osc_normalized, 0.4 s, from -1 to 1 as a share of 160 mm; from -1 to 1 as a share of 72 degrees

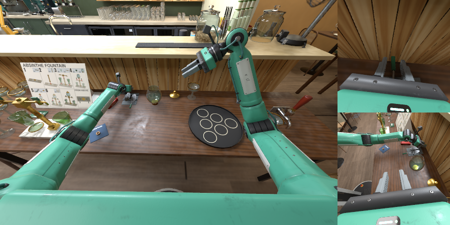R 606 -65 333, -1 81 -59, 100 0 -2, 30. L 899 337 31, 81 -8 -58, -10 -100 0, 36. Base. Camera 135 2 589, 67 1 -75, 1 -100 0

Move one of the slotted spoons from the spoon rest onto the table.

[0.000, 0.000, 0.000, 0.000, 0.000, 0.000, 0.46, 0.016, -0.002, -0.024, 0.000, 0.000, 0.000, 0.35, 0.000, 0.000, 0.000]
